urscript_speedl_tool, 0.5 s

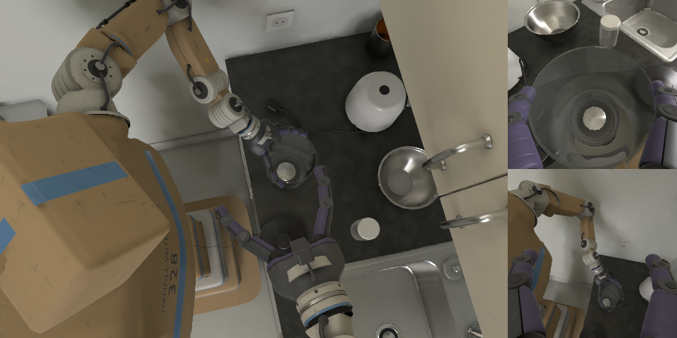R 23 551 86, -33 41 85, 93 -2 37, 126, tips 0 -74 146, 0 74 147. L 96 1052 262, 71 61 -35, -44 0 -90, 126, tips 0 76 145, 0 -77 144. Camera 1252, -1 98 22, 100 1 0

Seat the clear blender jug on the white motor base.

speedl(in_tool([0.000, 0.000, 0.001, 0.00, 0.00, 0.00]), a=5) # right
rq_move(0) # right
set_thumb([0.000, 0.000, 0.000]) # right
set_index([0.000, 0.000, 0.000]) # right
speedl(in_tool([0.004, -0.001, -0.001, 0.00, 0.00, 0.00]), a=5) # left
rq_move(19) # left
set_thumb([0.000, -0.100, 0.006]) # left
set_index([0.000, 0.147, -0.015]) # left
